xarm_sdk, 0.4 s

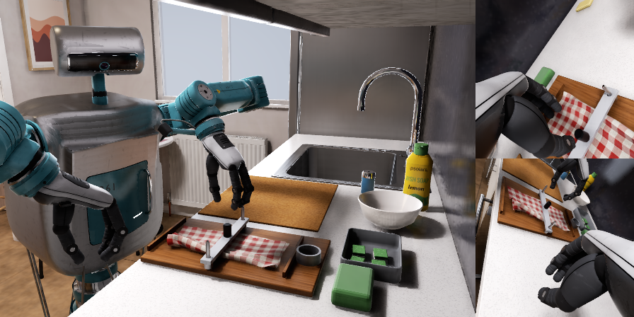R 490 -319 1036, 0 0 -100, 40 92 0, 20, tips 15 29 124, 21 64 125, 4 64 125. L 519 -17 1031, 0 1 -100, -99 15 0, 40, tips 15 -19 124, 21 -74 125, 4 -74 125. Base. Camera 980 -628 1322, -56 79 -26, 82 57 -1
right.set_servo_cartesian([489.7, -318.8, 1036.1, -179.8, 0.0, 156.3])
right.set_gripper_position(179)
right.move_thumb(15.0, 29.0, 123.9)
right.move_index(21.4, 64.3, 124.9)
right.move_middle(4.1, 64.3, 125.0)
left.set_servo_cartesian([519.5, -17.1, 1031.4, -179.8, 0.4, -98.6])
left.set_gripper_position(356)
left.move_thumb(15.3, -19.0, 124.3)
left.move_index(21.2, -74.1, 125.5)
left.move_middle(4.0, -74.4, 125.4)
base.move(0.0, 0.0, 0.0)

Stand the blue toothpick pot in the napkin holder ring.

right.set_servo_cartesian([489.9, -318.9, 1036.0, -179.8, 0.0, 156.3])
right.set_gripper_position(181)
right.move_thumb(15.1, 29.7, 124.4)
right.move_index(21.4, 64.4, 124.8)
right.move_middle(4.1, 65.3, 125.0)
left.set_servo_cartesian([524.2, 6.1, 1030.9, -179.8, 0.4, -98.6])
left.set_gripper_position(550)
left.move_thumb(15.3, -6.2, 124.4)
left.move_index(21.2, -87.1, 125.5)
left.move_middle(4.0, -87.3, 125.5)
base.move(0.1, -0.1, 0.0)
